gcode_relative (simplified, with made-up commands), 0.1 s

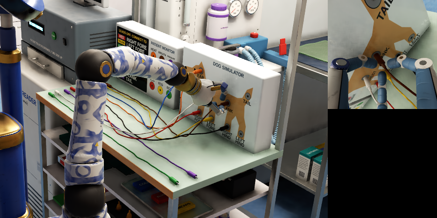R 648 126 137, 82 -1 -58, -58 0 -82, 22, tips 0 -20 133, 16 9 133, -17 9 132. Base. Camera -536 -1068 842, 57 72 -40, 80 -60 5

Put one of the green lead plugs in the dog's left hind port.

G91 G1 X-6.0 Y-0.6 Z2.0 A0.0 B0.0 C0.0 S23.0
